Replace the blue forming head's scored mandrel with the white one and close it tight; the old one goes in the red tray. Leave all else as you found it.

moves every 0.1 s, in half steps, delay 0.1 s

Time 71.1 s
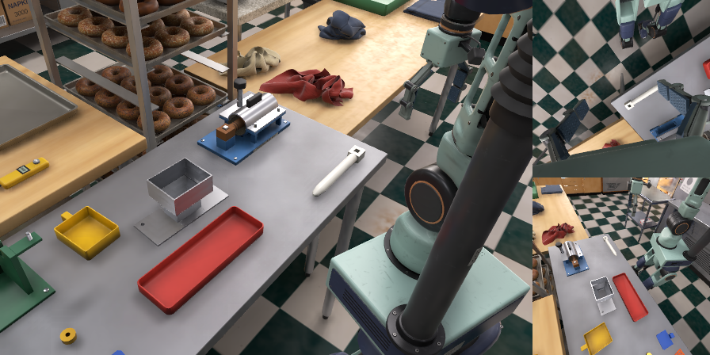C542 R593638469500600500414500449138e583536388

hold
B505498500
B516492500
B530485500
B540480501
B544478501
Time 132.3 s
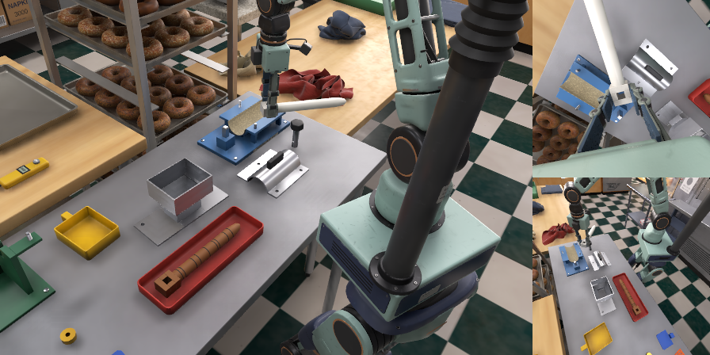C542 R504668513500600500534500406036e553549457

R412502504500424500500
R400506503500434500500
R408526503500464500500
R422546503501488501500
R456550502
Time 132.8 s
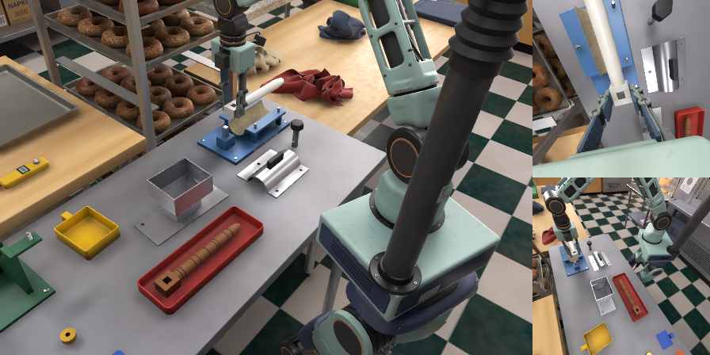C542 R480672514501600499579499438036e543559467

R487538502
R501518501
R503506500
hold
hold
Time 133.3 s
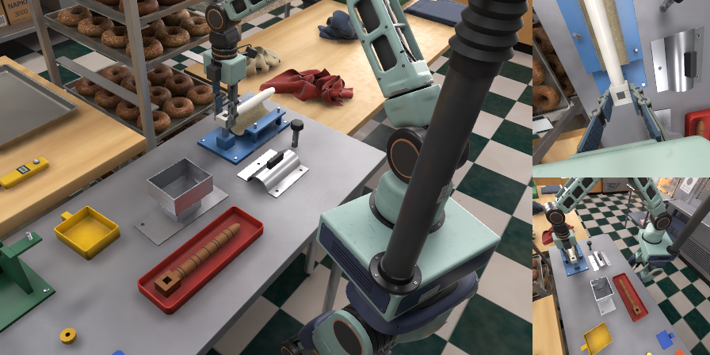C542 R477679515500600500578500438036e538564470

hold
R500502500
R500508500
R501510499
R501510499
R500510500
R500510500
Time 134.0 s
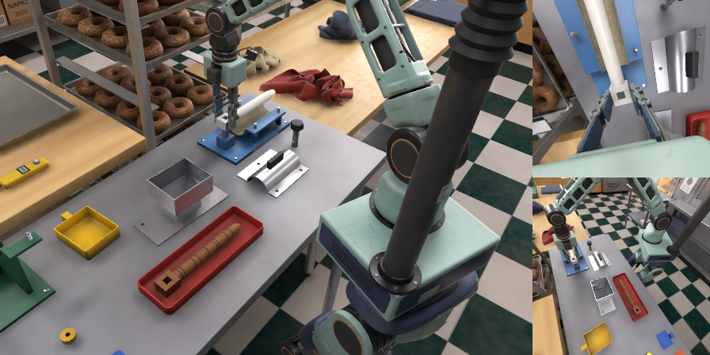C542 R477681515500600500578500438036e537565471

R500510500
R500508500
R500508500
R500510500
R500510500
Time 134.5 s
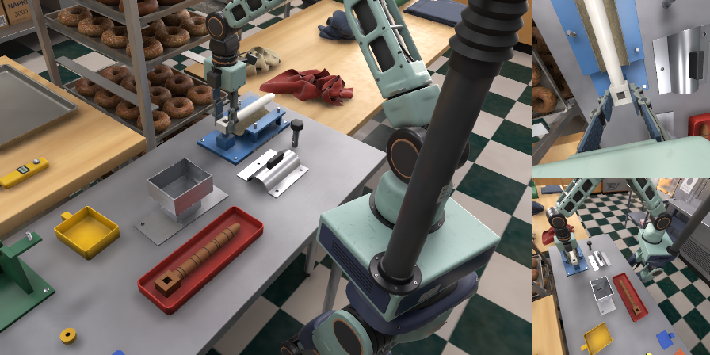C542 R477684515500600500578500438036e537566472

R500510500
R500510500
R500510500
R501508501
R501508501
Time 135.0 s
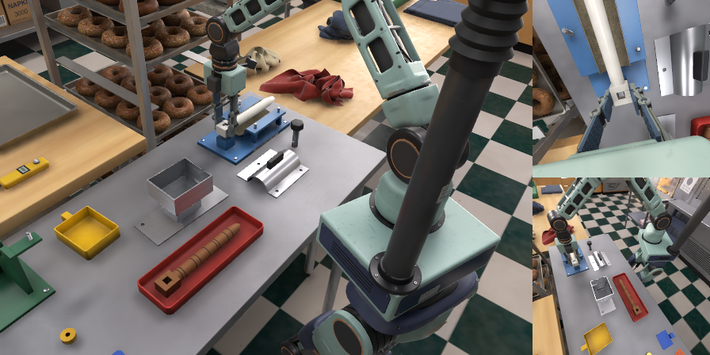C542 R477687515500600500578500438036e536568473

R500510500
R500510500
R500506500
R500502500
hold
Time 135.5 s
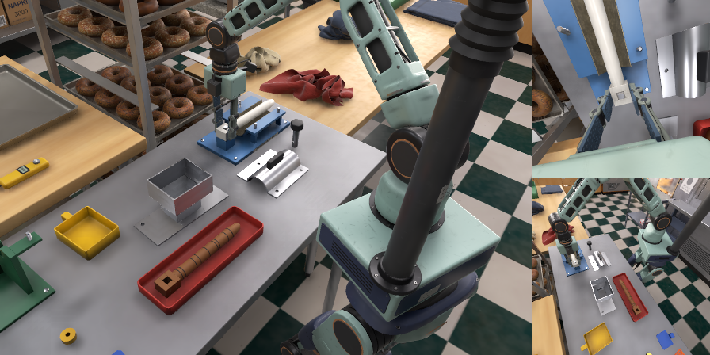C542 R477689515500600500578500438036e535569473

hold
R500500500500500500514
hold
hold
hold
R500496500
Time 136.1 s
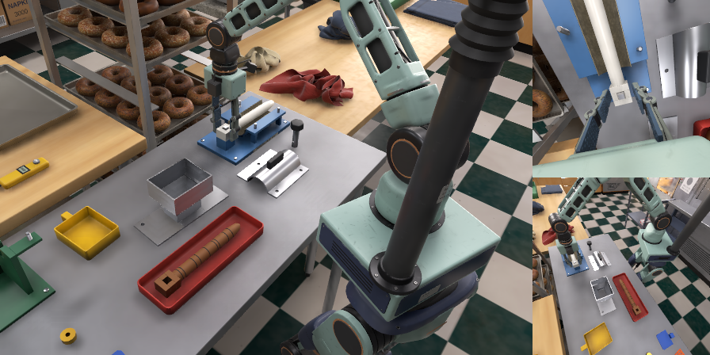C542 R477690515500600500578500438050e535569473

R500478500
R503456497
R518436487
R538430473500500500492
R563452455
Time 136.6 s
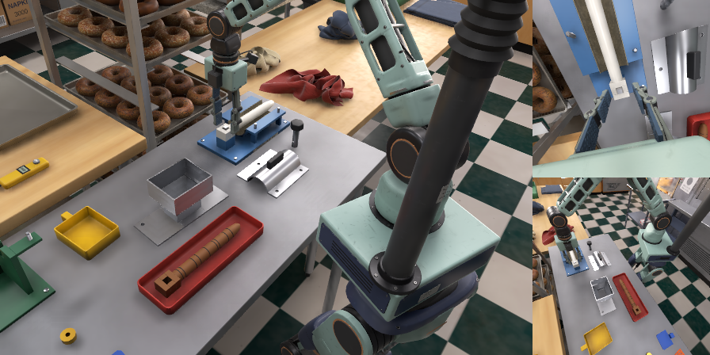C542 R478681513500600500578500438050e539564470

R583480441
R591496435
R590500434
R585512435
R577524444
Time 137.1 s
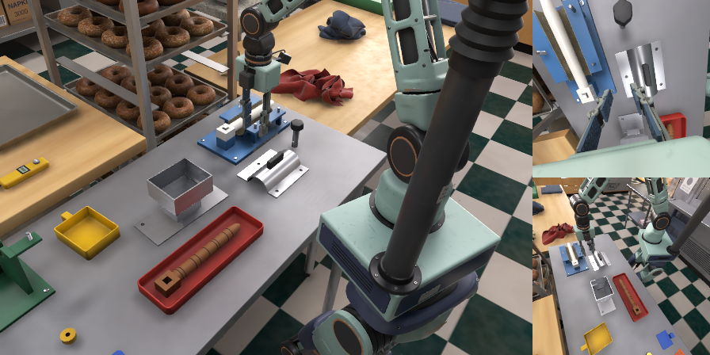C542 R499674498499600501578501438042e553548456

R548532465
R522534486
R508526494
hold
hold
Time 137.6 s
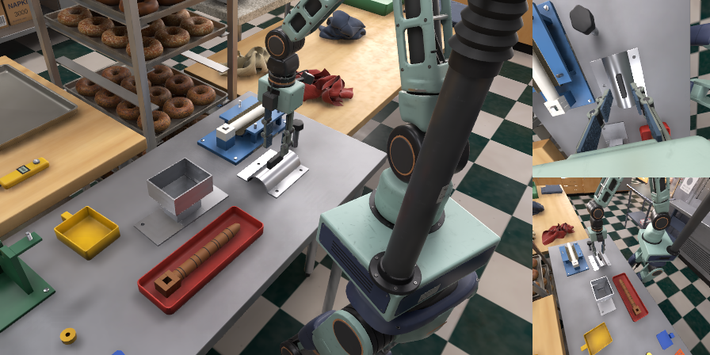C542 R511682489499600500578501438042e556546453

hold
R500516500500500500494
R500532500
R500540500
R500538500
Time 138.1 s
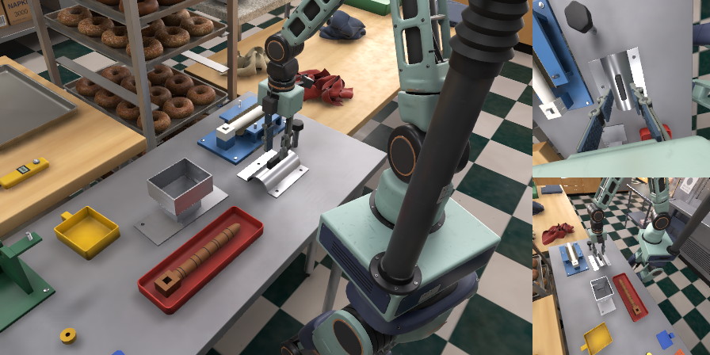C542 R511685489500600500578500438036e555547455

R500530500
R500520500
R500510500
hold
hold
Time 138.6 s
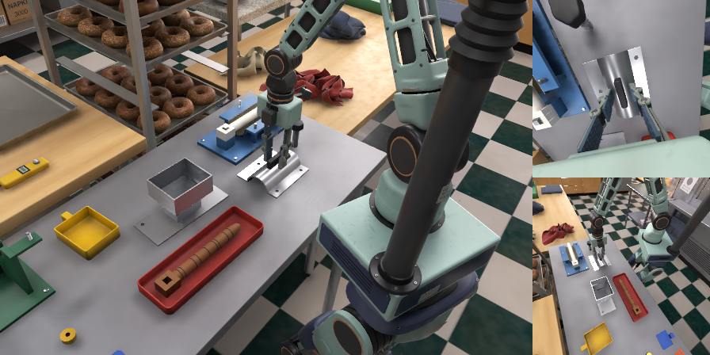C542 R511693489500600500578500438036e552550459

R500500500500500500464
hold
hold
hold
hold
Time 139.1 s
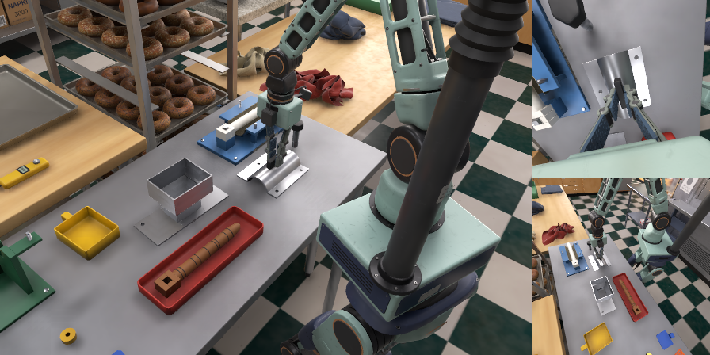C542 R511693489500600500578500438014e552550459

hold
hold
hold
R500476500e504488482
R500450500
R500420500
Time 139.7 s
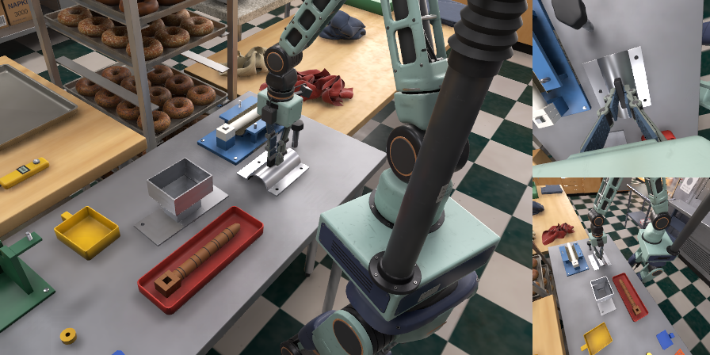C542 R511689489500600500578500438014e552550458

R499398504
R493392521
R488410541
R477446575
R469482598
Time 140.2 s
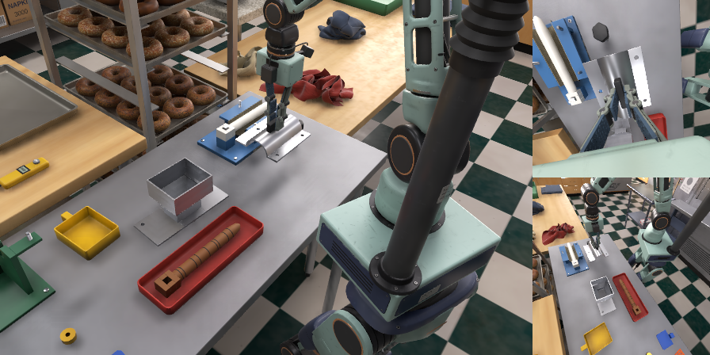C542 R509665496500600500578500438014e560542446

R465498611
R466500609
R466498609
R468500608
R470510594
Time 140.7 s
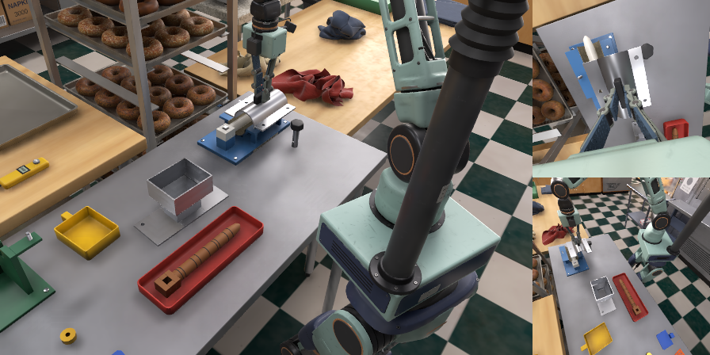C542 R500664525500600499578499438014e553554465

R476520574
R485524547
R493522518503498500500
R499512501
hold
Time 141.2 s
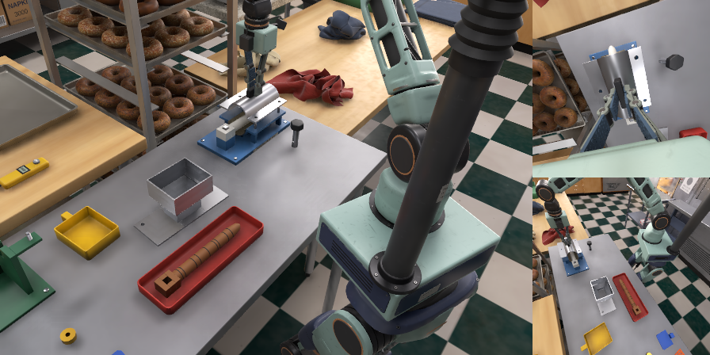C542 R496670539501600500579499439014e548566477

hold
R500498500
R501502501500502500500
R501504501
R501506501
R500506500
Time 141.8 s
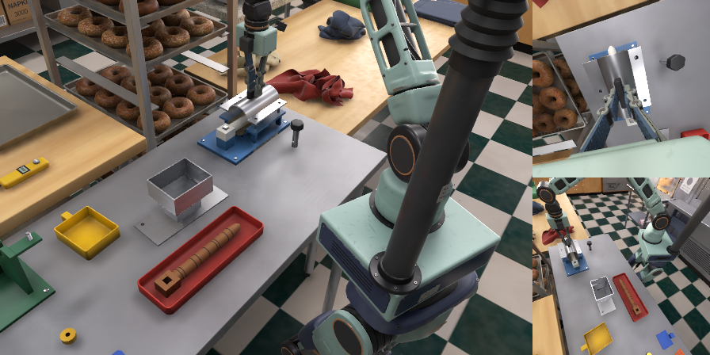C542 R496671539500600500578500438014e547566478

R501506499
R501506499
R501510499
R500512500
R500498500499500499500
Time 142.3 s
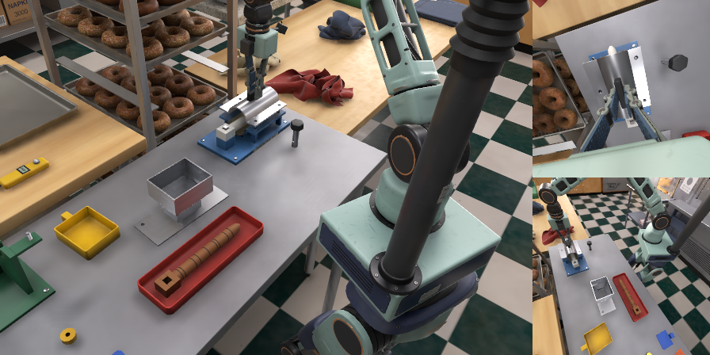C542 R496673539499600501578501438014e548566478

hold
hold
hold
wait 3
R497500500
R497502500
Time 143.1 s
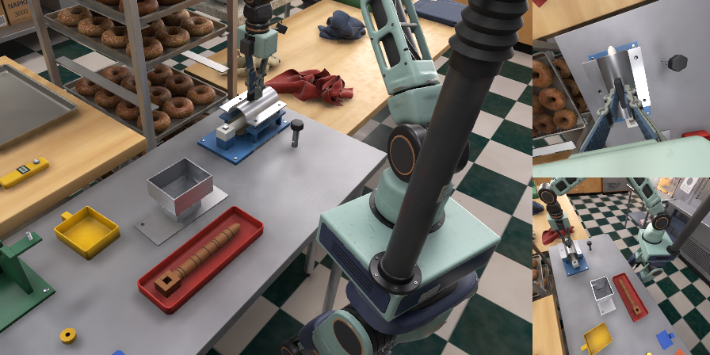C542 R496673540500600501578500438014e548566478

hold
R499500499
hold
R501500499
hold
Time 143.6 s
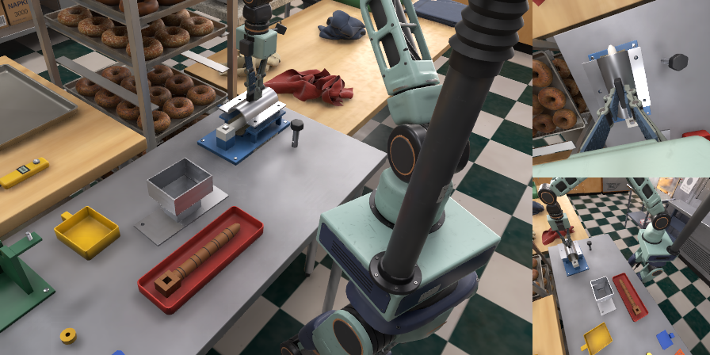C542 R496673539500600500578500438014e547567478

hold
R501496501
hold
R500496503
R500498503500502500500
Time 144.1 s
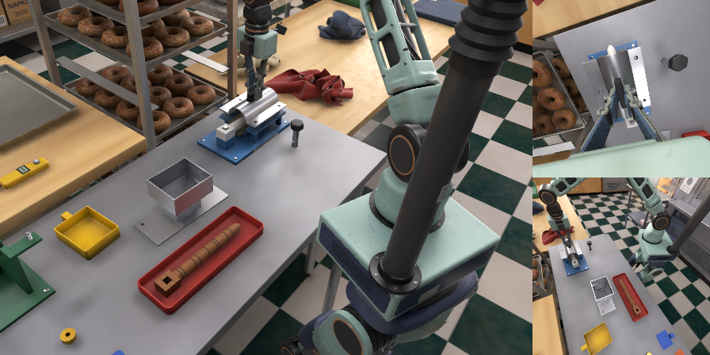C542 R496673539500600500579500438014e548567478

R500500500
R501504499
R500506500
R500506500
R500508500
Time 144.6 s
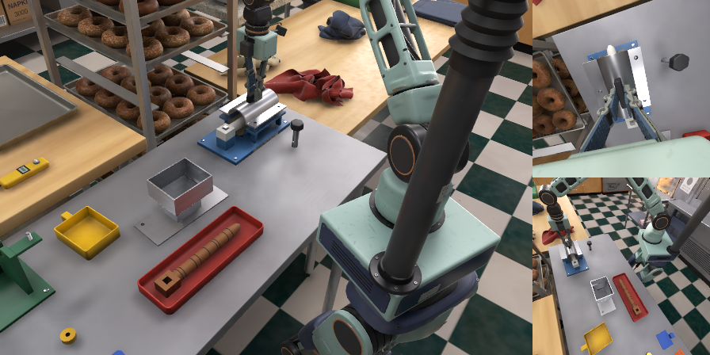C542 R496674539500600500578500438014e547567479

R501510501
R501508499
R501504499
R501506499
R500504500
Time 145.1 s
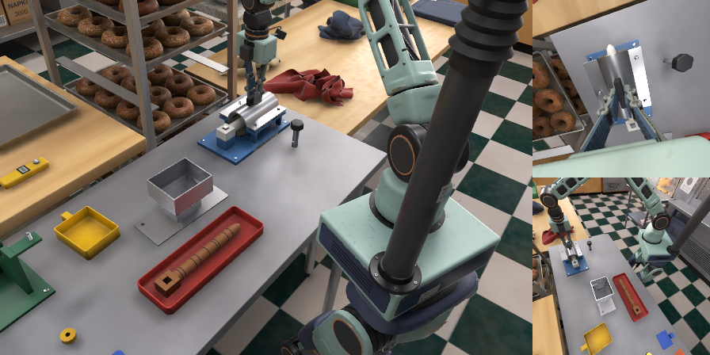C542 R496677539500600500578500438014e547568479

hold
hold
R501500499500500500516
hold
hold
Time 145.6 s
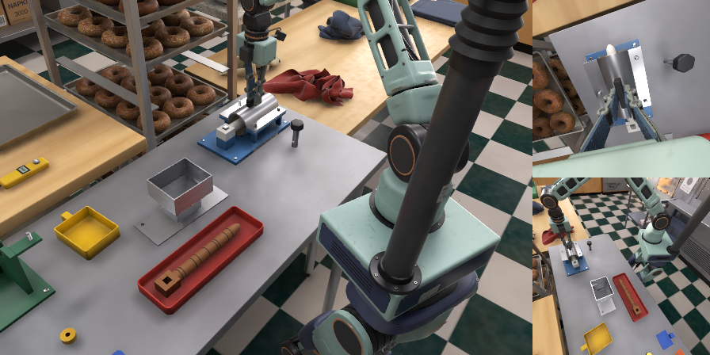C542 R496678539500600500578500438016e547568479

hold
R500496500
R500474500
R506450497500496500528
R536442480500482500500
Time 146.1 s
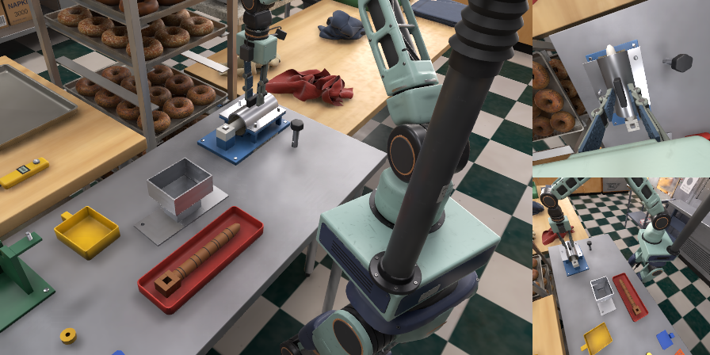C542 R496676539500600500578500438030e547568479

R570454459500462500500
R591472446500430500500
R595494442499404499500
R597516443499394499500
R584532451497402500500
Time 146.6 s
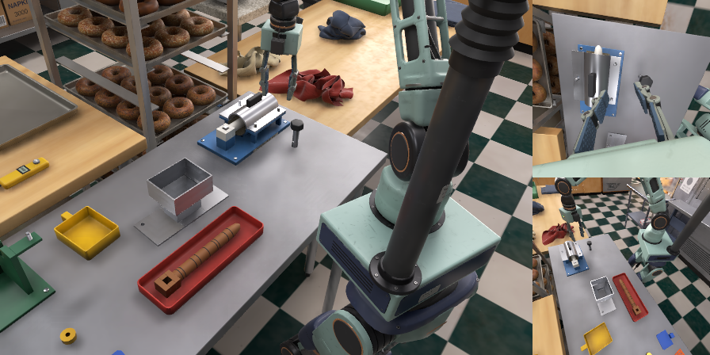C542 R515666528500600501599500484058e563553468

R550542468497428500500
R521548487499454499500
R501530499499480499500
R500512500
hold
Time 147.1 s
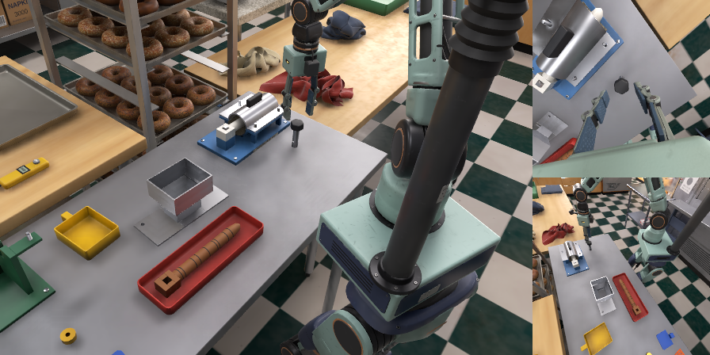C542 R527676521500600500591500541058e571552468

hold
hold
hold
R500516500500500500496
R500532500
R500542500
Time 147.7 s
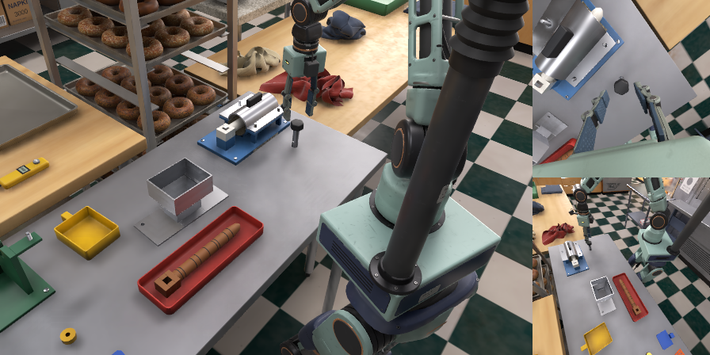C542 R527677521500600500591500541056e571553469

R500540500
R501532499
R500520500
R500510500
hold
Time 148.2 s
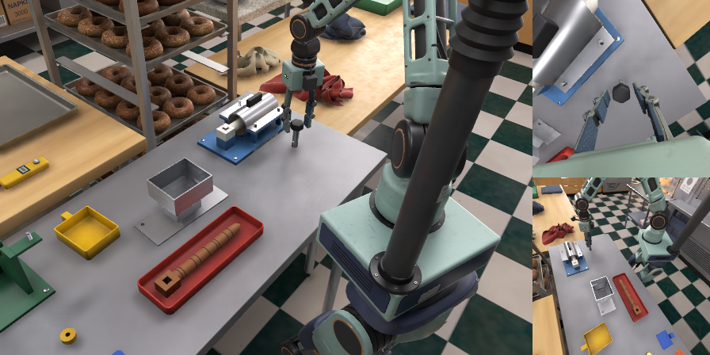C542 R527686521500600500591500541054e570557473

hold
R500500500501500501471
hold
R500500500500500500500
hold
